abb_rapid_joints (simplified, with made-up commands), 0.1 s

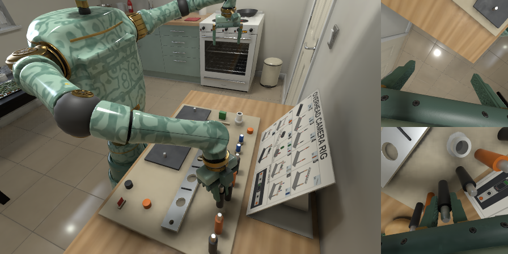R joints 95 26 -115 64 -110 75 -131, 614 -245 106, 17 -10 -98, 50 86 0, 23. L joints 113 71 -94 95 143 -133 3, 435 452 323, -1 7 -100, -94 -35 -1, 110. Torso joints 393. Base. Camera 677 -558 632, -33 69 -64, 92 38 -5
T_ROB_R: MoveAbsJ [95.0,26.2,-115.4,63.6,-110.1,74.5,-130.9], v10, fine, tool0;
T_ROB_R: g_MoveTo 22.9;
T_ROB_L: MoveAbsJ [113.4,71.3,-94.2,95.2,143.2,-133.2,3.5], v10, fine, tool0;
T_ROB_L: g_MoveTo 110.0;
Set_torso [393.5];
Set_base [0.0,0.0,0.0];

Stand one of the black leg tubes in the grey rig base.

T_ROB_R: MoveAbsJ [99.2,29.8,-116.9,79.3,-114.7,77.0,-116.1], v800, fine, tool0;
T_ROB_R: g_MoveTo 12.5;
Set_base [-0.1,-0.1,0.0];
